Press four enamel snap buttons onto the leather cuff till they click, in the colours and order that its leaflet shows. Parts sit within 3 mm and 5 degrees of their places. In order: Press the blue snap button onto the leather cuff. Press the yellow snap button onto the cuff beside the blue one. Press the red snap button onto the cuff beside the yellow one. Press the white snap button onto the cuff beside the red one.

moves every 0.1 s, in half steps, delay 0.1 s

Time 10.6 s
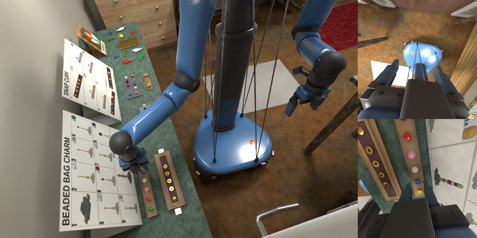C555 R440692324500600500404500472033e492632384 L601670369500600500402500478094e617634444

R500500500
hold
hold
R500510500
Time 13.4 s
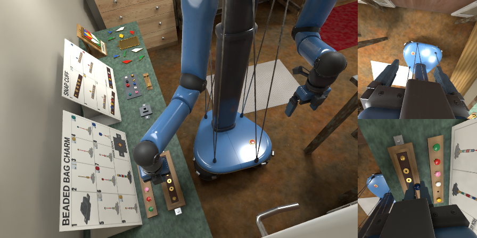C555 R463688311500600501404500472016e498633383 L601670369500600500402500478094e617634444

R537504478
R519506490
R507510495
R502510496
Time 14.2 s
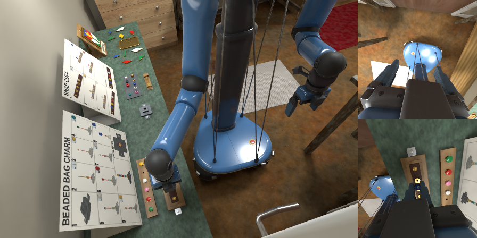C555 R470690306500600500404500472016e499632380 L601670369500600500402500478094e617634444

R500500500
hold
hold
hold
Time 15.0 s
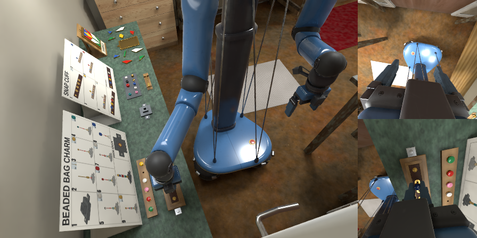C555 R470693306500600500404500472016e499632380 L601670369500600500402500478094e617634444

R500518500
R500514500
R500512500
R500510500
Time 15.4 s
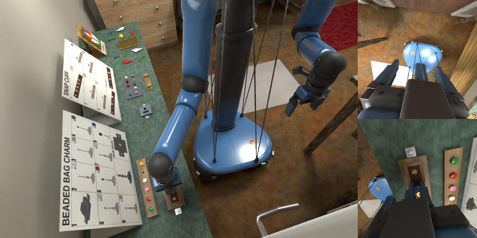C555 R470697306500600500404500472016e499632380 L601670369500600500402500478094e617634444

R500512500
R500516502
hold
R500514502
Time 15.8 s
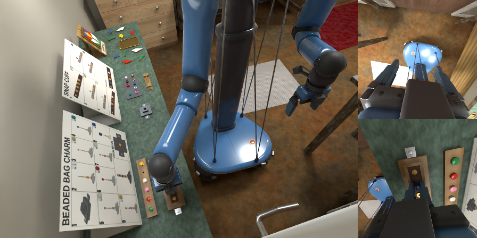C555 R470698306500600500404500472016e499632380 L601670369500600500402500478094e617634444

hold
hold
hold
R500506502
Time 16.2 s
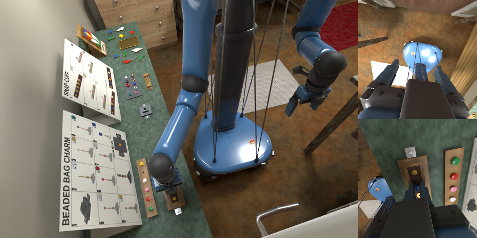C555 R470698306500600500404500472016e499632380 L601670369500600500402500478094e617634444

R500500502500500500517
hold
R500500500
hold
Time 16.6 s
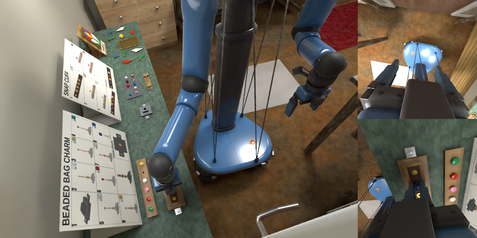C555 R470698306500600500404500472019e499632380 L601670369500600500402500478094e617634444

hold
hold
hold
hold
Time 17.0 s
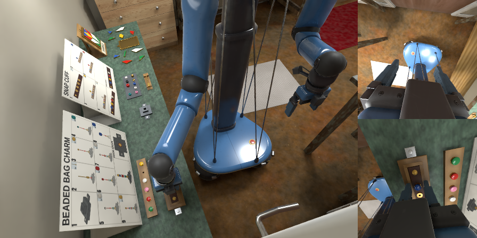C555 R470698306500600500404500472033e499632380 L601670369500600500402500478094e617634444

R500486500
R498472502
R491466507
R482468516
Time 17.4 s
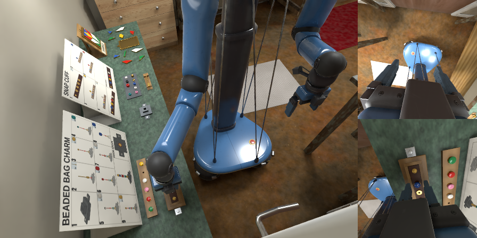C555 R470694306500600500404500472033e499632381 L601670369500600500402500478094e617634444

R468480528
R453494541
R439500551
R430500558
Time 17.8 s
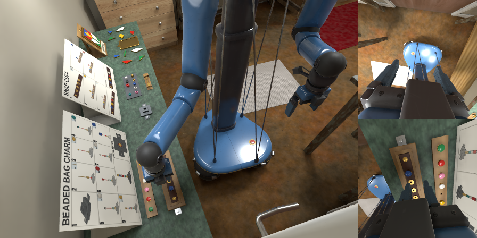C555 R461690313500600500404500472033e499633384 L601670369500600500402500478094e617634444

R428500560
R433500556
R440500549
R446500544
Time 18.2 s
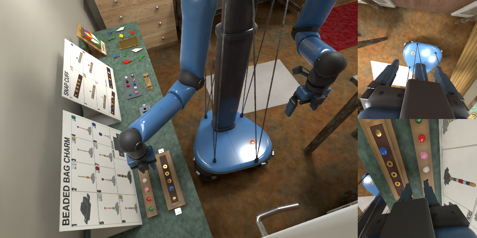C555 R446690326501600499404500472033e497633388 L601670369500600500402500478094e617634444

R458500533
R471502525
R482504516
R491506507
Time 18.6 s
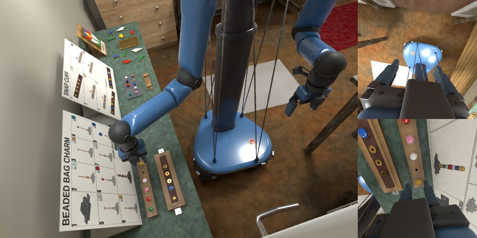C555 R438691333500600500404500472033e495633389 L601670369500600500402500478094e617634444

R496506501
R500506498
R500504498
hold
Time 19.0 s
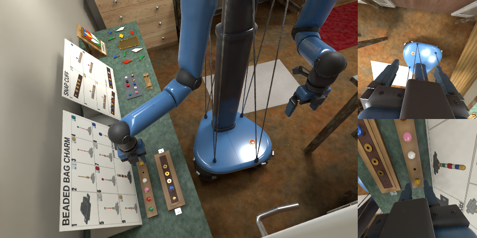C555 R437692333500600500404500472033e494633389 L601670369500600500402500478094e617634444

hold
hold
hold
R502510500
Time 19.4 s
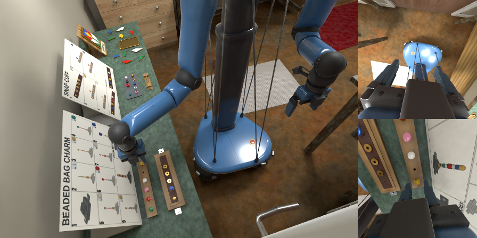C555 R437692333500600500404500472033e494633389 L601670369500600500402500478094e617634444

R502522500
R502526500
R500526500500500500475
R500520500
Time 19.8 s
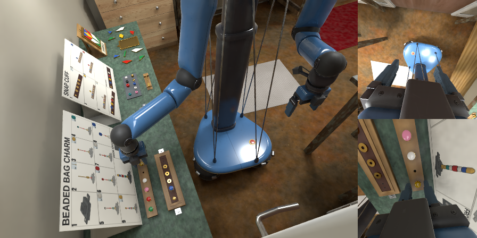C555 R437697333500600500404500472033e494633389 L601670369500600500402500478094e617634444

R500510500
R500504500
hold
R500502500500500500492
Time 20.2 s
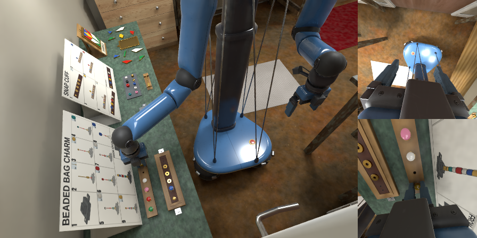C555 R437699333500600500404500472016e494633389 L601670369500600500402500478094e617634444

R500502500500500500492
hold
hold
R500488500
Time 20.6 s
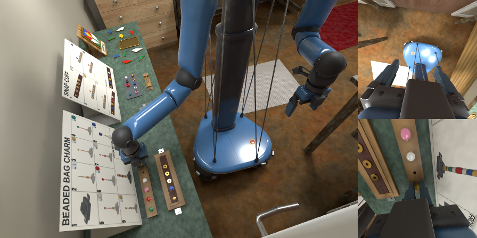C555 R437699333500600500404500472016e494633389 L601670369500600500402500478094e617634444

R502476498
R513466492
R532462482
R556462467
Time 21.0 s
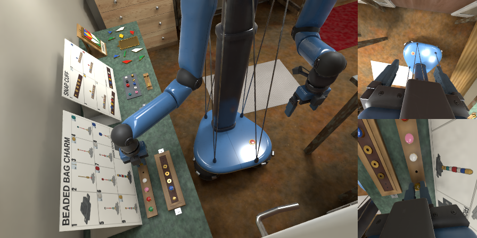C555 R439693332500600500404500472016e495633389 L600670369500600500402500478094e617634444

R576464453
R585478446
R585494446
R574500455
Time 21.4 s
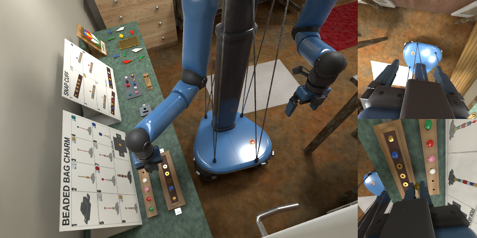C555 R456687322499600500404500472016e499634389 L601670369500600500402500478094e617634444

R559502465
R537504476
R520508488
R507510493
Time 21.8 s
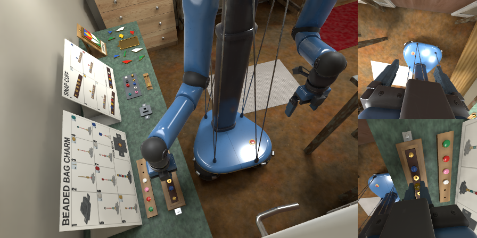C555 R467688315500600500404500472016e501634387 L601670369500600500402500478094e617634444

R501510494
R500506496
R500504498
R500502500
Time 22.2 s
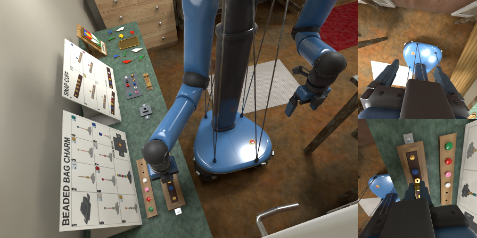C555 R468690314500600500404500472016e501634386 L601670369500600500402500478094e617634444

hold
hold
R500500500
hold
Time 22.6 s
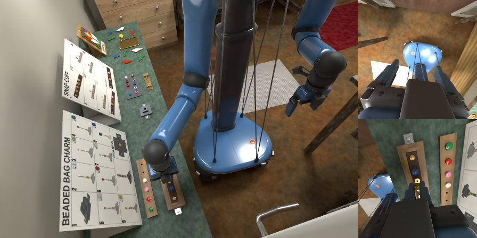C555 R468690314500600500404500472016e501634386 L601670369500600500402500478094e617634444

hold
hold
R500508500
R500518502
